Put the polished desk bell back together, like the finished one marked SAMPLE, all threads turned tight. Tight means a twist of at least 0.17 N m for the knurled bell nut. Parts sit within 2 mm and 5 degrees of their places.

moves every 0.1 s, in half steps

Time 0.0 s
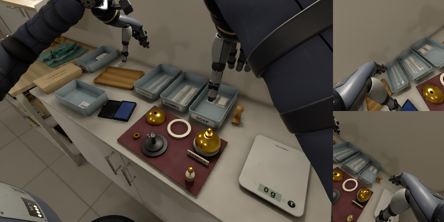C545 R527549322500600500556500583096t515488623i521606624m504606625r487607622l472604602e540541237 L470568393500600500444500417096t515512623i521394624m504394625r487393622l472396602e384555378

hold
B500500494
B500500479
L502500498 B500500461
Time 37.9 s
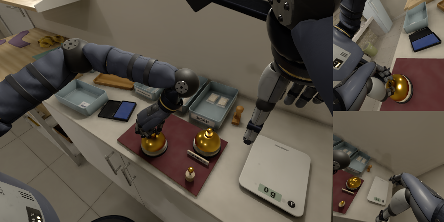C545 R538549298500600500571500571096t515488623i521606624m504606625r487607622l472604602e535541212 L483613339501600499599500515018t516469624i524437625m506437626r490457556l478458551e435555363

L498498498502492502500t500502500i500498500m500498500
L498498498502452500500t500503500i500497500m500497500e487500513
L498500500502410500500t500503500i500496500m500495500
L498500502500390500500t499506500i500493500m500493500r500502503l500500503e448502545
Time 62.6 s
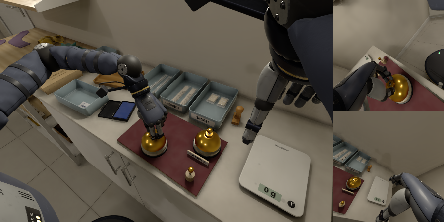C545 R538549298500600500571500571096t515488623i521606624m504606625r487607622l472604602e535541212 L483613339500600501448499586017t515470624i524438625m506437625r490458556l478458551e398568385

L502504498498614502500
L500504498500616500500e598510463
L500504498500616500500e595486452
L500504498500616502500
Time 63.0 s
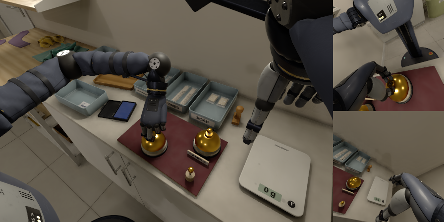C545 R538549298500600500571500571096t515488623i521606624m504606625r487607622l472604602e535541212 L483613339501600500531500595017t516470624i524438625m506437625r489458556l478458551e418570378

L500504496500616502500e584470443
L500504496500616500500e574432441
L500502498500616500500e560418439
L500502498502598502500m499506498r500499500e541444452
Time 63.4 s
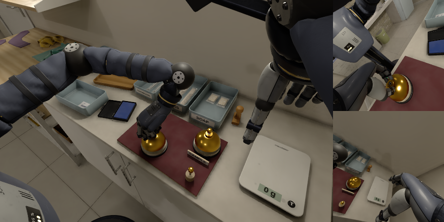C545 R538549298500600500571500571096t515488623i521606624m504606625r487607622l472604602e535541212 L483613339501600499592499538017t516470624i524437625m506438624r489458556l478458551e433558366

L500502498502554502500
hold
hold
hold
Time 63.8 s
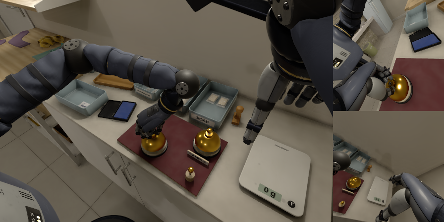C545 R538549298500600500571500571096t515488623i521606624m504606625r487607622l472604602e535541212 L483613339500600500599500516017t516469624i524437625m505438625r490457556l478458551e436555363

Lt499490497i499505499m500504499
L498500498t500498500i500501500m500501500
Lt500501500i500499500m500499500
L498500500500492500500t500502500i500497500m500497500
L498500500500454500500t500503500i500496500m500496500e485502515
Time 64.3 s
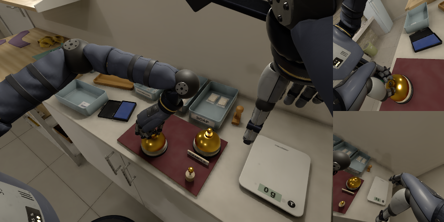C545 R538549298500600500571500571096t515488623i521606624m504606625r487607622l472604602e535541212 L483613339500600500598500518021t517472625i525435626m505436625r490457556l478458551e436555363

L498500498500410500500t500506500i500494500m500494500r500501501l500501501
L498500502500390500500t499506500i500494500m500494500r500500503l500500503e448504545
L498500502498386500500m501496500r500501504l500501503
L500498502498386498500i499499500r500503505l501502506e419494555
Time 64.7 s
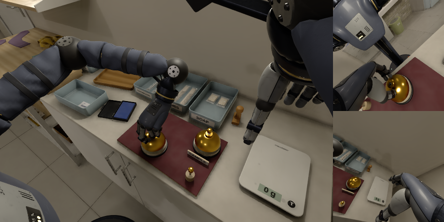C545 R538549298500600500571500571096t515488623i521606624m504606625r487607622l472604602e535541212 L483614338500600501560500580034t516478625i525428626m506429625r490458559l478459554e426556371

L500498500500386498500i499500500r500503504
L500498500500386500500t499500500r500502503l500500503e406478544
L498500500498386500500r500500502l500500502
L498498500498386498500r500500502e408454522
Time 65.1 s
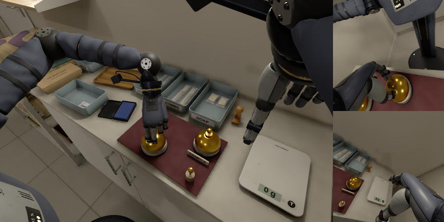C545 R538549298500600500571500571096t515488623i521606624m504606625r487607622l472604602e535541212 L483614338499600501490499599035t515479625i524428626m506429625r490461563l478460558e406552380

L500498500500388498500
L500498500500398498500r500499502e447414483
L500498498500408498500
L500498498500424498500e500380434
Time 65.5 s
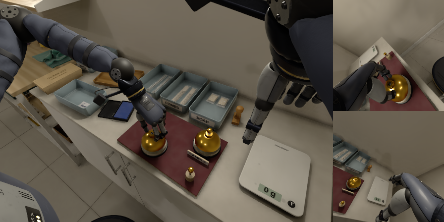C545 R538549298500600500571500571096t515488623i521606624m504606625r487607622l472604602e535541212 L483614339499600500417499555035t515479625i524428626m506429625r490460566l478461559e395534377

L500498498500452498500
L500498500500472498500
L500500502500478500500
L498500502500478500500
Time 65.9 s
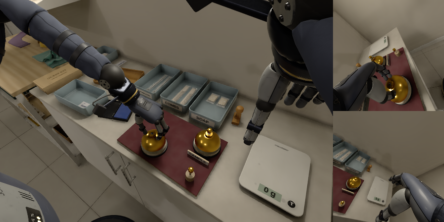C545 R538549298500600500571500571096t515488623i521606624m504606625r487607622l472604602e535541212 L483613338500600500405500530035t515479625i524428626m506429625r490460566l478461559e399518365

L500500500502478500500e523452446
L500500498502478500500e518468459
L500500500500478500500e510480475
L498500502500478500500e506488482
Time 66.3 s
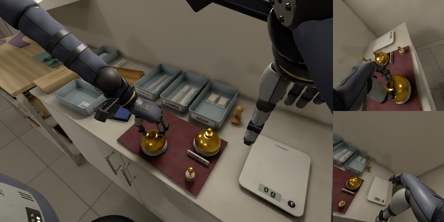C545 R539549297500600500571500571096t515488623i521606624m504606625r487607622l472604602e535541212 L483614338500600500401500514035t515479625i524428626m506429625r490460566l478461559e402511356

L498500500500478500500
L500500498500476500500
L500500500500456500500
L502498502500434500500
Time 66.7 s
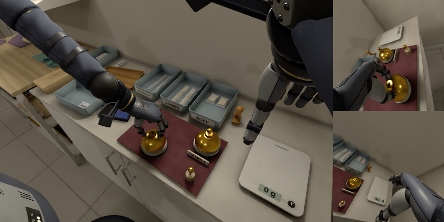C545 R538549298500600500571500571096t515488623i521606624m504606625r487607622l472604602e535541212 L482614338499600500400499491035t515479625i524428626m506429625r490460566l478461559e402513359

L502498502500424498500
L502500498500412500500
L502500496500398500500e565526490
L500500498500390500500e575566519
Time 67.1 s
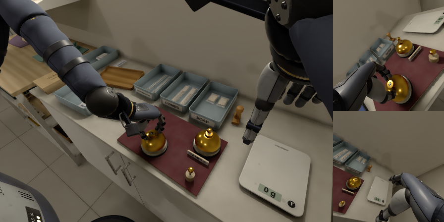C545 R538549297500600500571500571096t515488623i521606624m504606625r487607622l472604602e535541212 L483613338501600500427501431035t515479625i524428626m506429625r490460566l478461559e411517358

L498502502500388502500e581582519
L498504502500388502500
L498504498500388502500
L499500494500386502500
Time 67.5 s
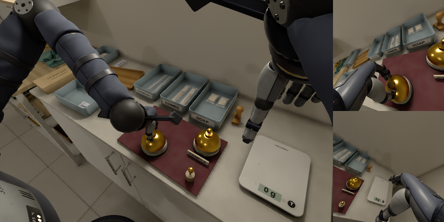C545 R538549298500600500571500571096t515488623i521606624m504606625r487607622l472604602e535541212 L483613339501600500503500400035t515479625i524428626m506429625r490460566l478461559e427529357

L499500494498390502500e552516459
L500502498498424502500
L500502502500462502500
L498502500500486500500
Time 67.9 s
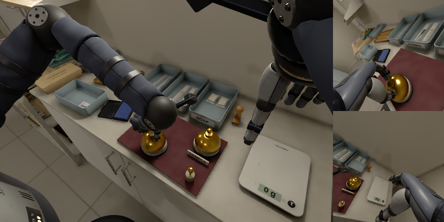C545 R539549298500600500571500571096t515488623i521606624m504606625r487607622l472604602e535541212 L483613338500600500557500418035t515479625i524428626m506429625r490460566l478461559e435532352

hold
hold
hold
hold
L500500502t500495500i500504500m500503501
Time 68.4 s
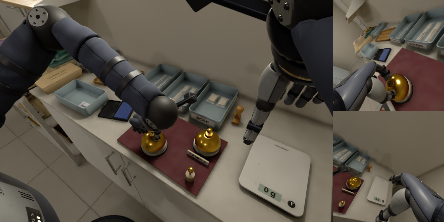C545 R538549298500600500571500571096t515488623i521606624m504606625r487607622l472604602e535541212 L483613338500600500559500419035t515479625i524428626m506429625r490460566l478461559e435532352

L502498502t500493500i500511500m500510501
Lt500493500i500506500m500505500
L500500500t500494499i500506499m500507499
Lt500499499i500502499m500502499
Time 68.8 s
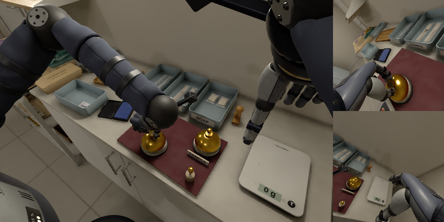C545 R538549298500600500571500571096t515488623i521606624m504606625r487607622l472604602e535541212 L483613339500600500559500419020t515471625i524436626m507436626r490460566l478461559e435532352

Lt501487496i499508498m499508497r500500498l501500499
Lt503474491i498514496m499514494r500500497l501500497
Lt504463483i497519493m499519491r500500497
L500502498t504465484r500500497l501500497
L498504500500508500500t504468486i497517494m499517492r500500497
